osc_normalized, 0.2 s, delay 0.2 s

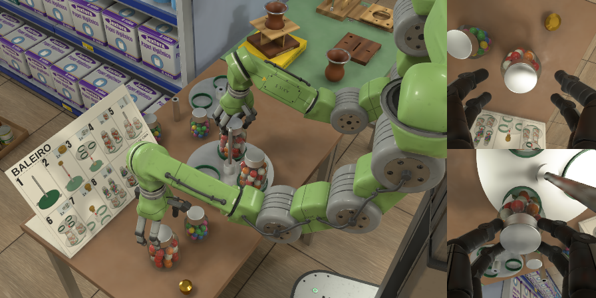R 502 -188 170, 12 -12 -99, 68 73 -1, 44, tips 19 -31 147, 18 29 147, -18 29 147, -18 -31 147. L 573 207 154, 0 0 -100, 6 100 0, 87, tips 19 51 146, 18 -52 146, -18 -52 147, -18 52 147. Base. Camera 206 823 1197, 21 -65 -73, -95 -31 0

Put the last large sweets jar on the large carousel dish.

[0.131, -0.090, 0.098, -0.033, -0.041, 0.044, -0.06, -0.001, 0.009, 0.000, 0.000, 0.000, 0.000, 0.000, 0.000, 0.000, 0.000, 0.000, 0.000, -0.003, 0.001, -0.002, 0.000, 0.006, 0.000, -0.40, 0.000, 0.000, 0.000, 0.000, 0.000, 0.000, 0.000, 0.000, 0.000, 0.000, 0.000, 0.000, 0.000, 0.000, 0.000]
